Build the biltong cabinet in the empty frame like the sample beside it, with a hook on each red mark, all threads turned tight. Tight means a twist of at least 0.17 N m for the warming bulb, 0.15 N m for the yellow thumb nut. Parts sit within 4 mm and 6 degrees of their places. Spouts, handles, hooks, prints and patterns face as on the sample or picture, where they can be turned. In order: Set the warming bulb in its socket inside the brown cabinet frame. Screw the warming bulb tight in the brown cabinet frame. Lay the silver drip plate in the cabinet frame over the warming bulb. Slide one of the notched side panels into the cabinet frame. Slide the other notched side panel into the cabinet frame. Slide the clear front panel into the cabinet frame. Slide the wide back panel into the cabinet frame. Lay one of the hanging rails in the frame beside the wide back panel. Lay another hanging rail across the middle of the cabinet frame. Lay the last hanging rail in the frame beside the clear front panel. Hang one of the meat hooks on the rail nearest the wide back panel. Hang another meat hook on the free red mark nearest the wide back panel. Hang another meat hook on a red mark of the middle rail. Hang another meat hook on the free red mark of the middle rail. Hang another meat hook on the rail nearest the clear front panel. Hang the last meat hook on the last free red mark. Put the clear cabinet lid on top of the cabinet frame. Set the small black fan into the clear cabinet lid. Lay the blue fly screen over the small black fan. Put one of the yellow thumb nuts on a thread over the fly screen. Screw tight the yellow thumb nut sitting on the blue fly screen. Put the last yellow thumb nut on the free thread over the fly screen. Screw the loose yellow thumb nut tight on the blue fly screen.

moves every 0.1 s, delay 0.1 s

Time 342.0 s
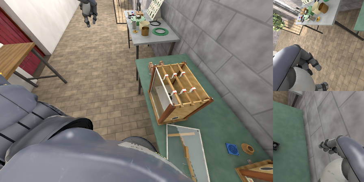C556 R624540297497600501539500592096t515488623i521606624m504606625r487607622l472604602e618508197 L439550390471595512464500407016t515475624i516432626m506457574r490460566l479461559e393502300 E521556

R507517477500500505500e508530481
R502520479500499505500e509535483
R497522483501497506500e510538488
R492524488501494506500
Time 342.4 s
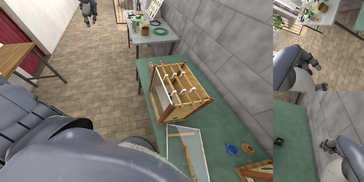C556 R626547288489599502538502592096t515488623i521606624m504606625r487607622l472604602e622522188 L439550390471595512464500407016t515475624i516432626m506457574r490460566l479461559e393502300 E521556

R485524494500492505500
R479523500500490504500e511541507
R473521504501488503500e512539514
R468518508501486502500
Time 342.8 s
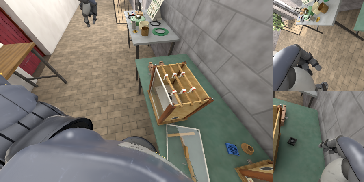C556 R618557286482598502526503597096t515488623i521606624m504606625r487607622l472604602e626540188 L439550390471595512464500407016t515475624i516432626m506457574r490460566l479461559e392502300 E521556

R465513511501484500500e511534528
R463510512501484498500e509530534
R462505513501483497500e508523534
R462502512502484496500e505516535
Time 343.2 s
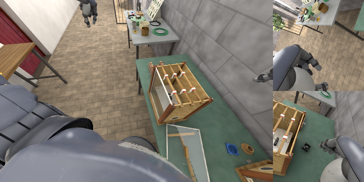C556 R603563291483599499503501600096t515488623i521606624m504606625r487607622l472604602e630555199 L439550390471595512464501407016t515475624i516432626m506457574r490460566l479461559e392502300 E521556

R464500510502485494500e503511536
R467499508502486494500e502506532
R471498506502487494500e501501528
R475498505501489494500e501500525
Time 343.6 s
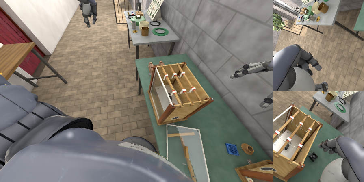C556 R588563295492600499480500598096t515488623i521606624m504606625r487607622l472604602e632559214 L439550390471595512464500407016t515475624i516432626m506457574r490460566l479461559e393502300 E521556

R480497504501491495500e500498521
R486498502501494496500
R491499501501496497500
hold
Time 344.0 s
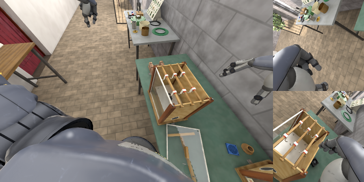C556 R581562296499600500469500595096t515488623i521606624m504606625r487607622l472604602e632559223 L439550390471595512464501407016t515475624i516432626m506457574r490460566l479461559e393502299 E521556

hold
hold
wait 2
Ri499500500m500493500r500499500
Ri497500500m500467494r500480501l501492504
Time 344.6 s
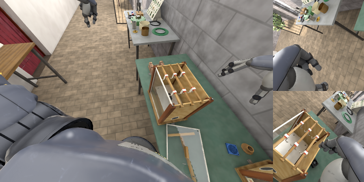C556 R580562296500600500468500595096t515488623i521606624m504606625r487607622l472604602e632559224 L439550390471595512464500407016t515475624i516432626m506457574r490460566l479461559e393502300 E521556

Ri495500500m501445473r501448487l503463506
Ri495500500m502449457r502437457l507439486
Rm502472461r502458447l506447460
Rr502486461l505473456
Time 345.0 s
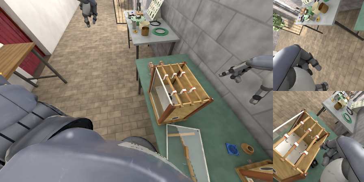C556 R581562296500600500468500595076t515488623i516605624m505552600r488554607l474565607e632559224 L439550390471595512464500407016t515475624i516432626m506457574r490460566l479461559e393502300 E521556

Rm500497492r501499487l501496474
Rm500500494r500500498l500500491
Rr500500498
Rr500501497l500500498
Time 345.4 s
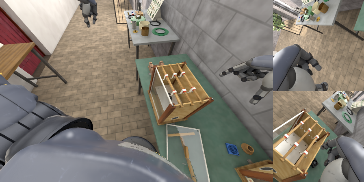C556 R581562296500600500468500595072t515488623i515605624m506543577r490540570l479539564e632559224 L439550390471595512464500407016t515475624i516432626m506457574r490460566l479461559e393502300 E521556

Rr500500498l500500498
Rr500500498
Rr500500499l500500498
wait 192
R499498500 L500498500
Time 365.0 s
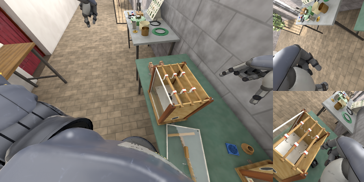C556 R581562296500600500468500595072t515488623i515605624m506544574r490540566l478539560e632559224 L439550390471595512464500407016t515475624i516432626m506457574r490460566l479461559e393502300 E521556

R499492500e500491500 L500493500e500493500
R500485500e500483498 L500485500e500485500
R500478499e500479500 L500478499e500479500
R500474499e500478503 L500473499e501477499
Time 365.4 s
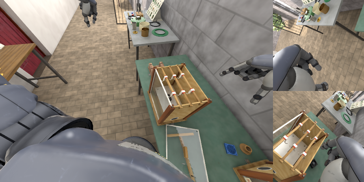C556 R580562296500600500468500595072t515488623i515605624m506544574r490540566l478539560e632560224 L439550390471595512464500407016t515475624i516432626m506457574r490460566l479461559e393503299 E521556

R500474500e500478503 L500474500e501478499
R500479500e500480500 L500480500e500480500
R500481500e500480500 L500481500e500480500
R500481500e500480500 L500481500e500480500
